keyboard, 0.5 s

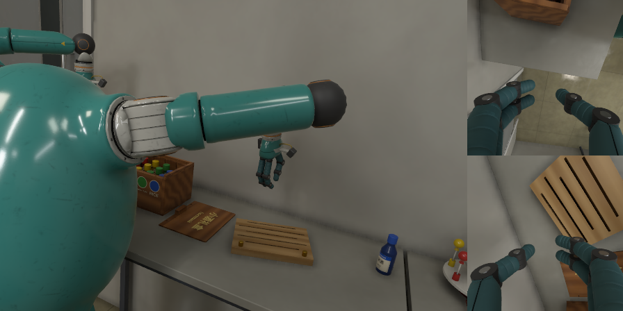R 166 368 986, 18 97 17, -60 24 -76, 28, tips 0 -23 145, 12 22 147, -12 22 147. L -495 271 1177, 1 100 0, -30 0 -95, 28, tips 0 23 145, 12 -22 147, -12 -22 146. Base. Camera 541, 4 29 96, 99 -12 0

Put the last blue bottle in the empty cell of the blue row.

R> d105 f2 s55 i1 e14 x1
